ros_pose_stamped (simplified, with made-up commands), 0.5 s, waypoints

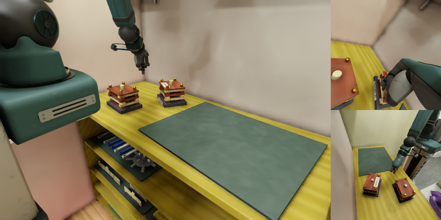R 582 191 191, 13 5 -99, 94 31 14, 0, tips 21 44 81, 17 47 124, 6 43 75. Base. Camera -106 -461 424, 72 55 -42, 60 -80 -1
pose: {position: {x: 0.5825, y: 0.1908, z: 0.1914}, orientation: {x: 0.585, y: 0.808, z: 0.058, w: 0.039}}
gripper: {position: 0.0000}
thumb: {thumb_x: 0.0208, thumb_y: 0.0437, thumb_z: 0.0806}
index: {index_x: 0.0174, index_y: 0.0474, index_z: 0.1244}
middle: {middle_x: 0.0063, middle_y: 0.0433, middle_z: 0.0748}
base: {forward: 0.0000, left: 0.0000, turn_left: 0.000}

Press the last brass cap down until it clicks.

pose: {position: {x: 0.5853, y: 0.1828, z: 0.1916}, orientation: {x: 0.589, y: 0.805, z: 0.056, w: 0.040}}
thumb: {thumb_x: 0.0215, thumb_y: 0.0441, thumb_z: 0.0804}
index: {index_x: 0.0174, index_y: 0.0484, index_z: 0.1244}
middle: {middle_x: 0.0057, middle_y: 0.0436, middle_z: 0.0755}
base: {forward: -0.0001, left: 0.0000, turn_left: 0.000}
